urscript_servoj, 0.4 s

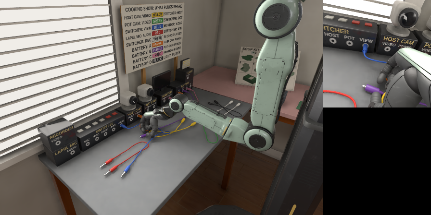R joints 0 -11 114 2 -61 33, 536 48 10, 16 36 -92, 91 -42 -1, 10, tips 22 36 129, 23 77 131, 8 52 89, -14 48 79. Torso joints 666. Base. Camera 24 727 635, 46 -75 -48, -85 -53 1
servoj([-0.0081, -0.1926, 1.9937, 0.0277, -1.0626, 0.5778])
rq_move(232)
set_thumb([0.022, 0.036, 0.129])
set_index([0.023, 0.077, 0.131])
set_middle([0.008, 0.052, 0.089])
set_ring([-0.014, 0.048, 0.079])
set_torso([0.666])
set_base([0.000, 0.000, 0.0000])

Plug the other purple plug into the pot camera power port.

servoj([-0.0202, -0.1947, 1.9547, 0.0219, -1.0150, 0.5915])
set_index([0.024, 0.078, 0.130])
set_base([0.000, 0.000, 0.0001])
